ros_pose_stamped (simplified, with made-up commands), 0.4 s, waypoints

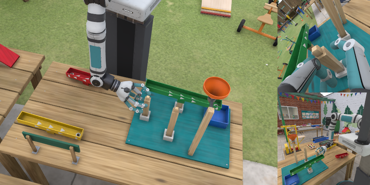R 404 369 153, -21 91 -35, 9 -34 -93, 81, tips 0 28 100, 36 -12 147, 35 47 151, -35 47 151, -36 -12 147. Base. Camera 1148 638 1193, -58 -24 -78, -45 89 6
pose: {position: {x: 0.4045, y: 0.3694, z: 0.1534}, orientation: {x: -0.817, y: -0.100, z: 0.061, w: 0.565}}
gripper: {position: 0.0807}
thumb: {thumb_x: 0.0000, thumb_y: 0.0282, thumb_z: 0.1003}
index: {index_x: 0.0360, index_y: -0.0118, index_z: 0.1471}
middle: {middle_x: 0.0348, middle_y: 0.0468, middle_z: 0.1513}
ring: {ring_x: -0.0350, ring_y: 0.0469, ring_z: 0.1513}
little: {little_x: -0.0359, little_y: -0.0115, little_z: 0.1473}
base: {forward: 0.0000, left: 0.0000, turn_left: 0.000}

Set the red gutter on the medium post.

pose: {position: {x: 0.4044, y: 0.3694, z: 0.1536}, orientation: {x: -0.817, y: -0.100, z: 0.061, w: 0.565}}
gripper: {position: 0.0978}
thumb: {thumb_x: 0.0000, thumb_y: 0.0281, thumb_z: 0.1003}
index: {index_x: 0.0423, index_y: -0.0135, index_z: 0.1473}
middle: {middle_x: 0.0423, middle_y: 0.0575, middle_z: 0.1470}
ring: {ring_x: -0.0424, ring_y: 0.0577, ring_z: 0.1469}
little: {little_x: -0.0431, little_y: -0.0137, little_z: 0.1471}
base: {forward: 0.0001, left: 0.0001, turn_left: 0.000}
